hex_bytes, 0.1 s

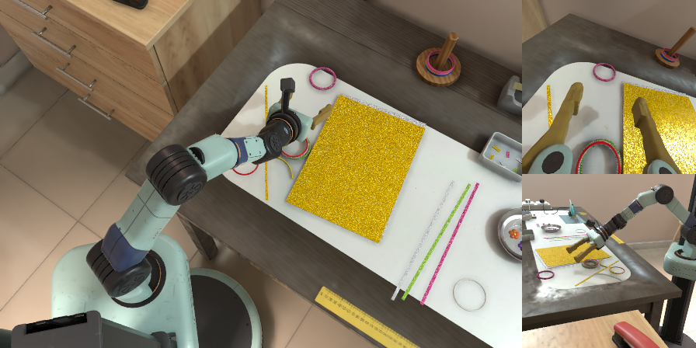R 72 885 555, 41 52 74, 87 0 -48, 79. Camera 954, -3 92 40, 100 3 0

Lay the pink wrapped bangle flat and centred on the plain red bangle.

87B7D88ED7E882981235A
